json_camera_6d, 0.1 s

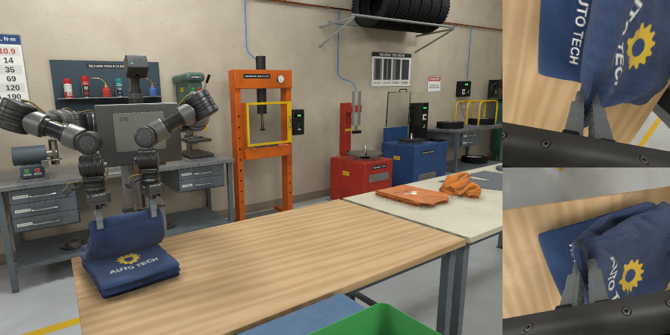R -524 198 1202, 3 98 19, -58 -14 80, 8. L -370 173 1309, 3 98 19, -58 -14 80, 8. Base. Camera 621, -3 -98 -19
{"right": {"position": [-0.524, 0.198, 1.202], "rotation": [-0.813, 0.139, -0.565, -0.581, -0.140, 0.802], "gripper": 0.008}, "left": {"position": [-0.370, 0.173, 1.309], "rotation": [-0.814, 0.136, -0.564, -0.580, -0.142, 0.802], "gripper": 0.008}, "base": [0.000, 0.000, 0.000]}

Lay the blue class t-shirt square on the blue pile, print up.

{"right": {"position": [-0.516, 0.210, 1.190], "rotation": [-0.813, 0.140, -0.565, -0.581, -0.157, 0.798], "gripper": 0.006}, "left": {"position": [-0.361, 0.184, 1.297], "rotation": [-0.813, 0.134, -0.567, -0.583, -0.168, 0.795], "gripper": 0.005}, "base": [0.000, 0.000, 0.000]}
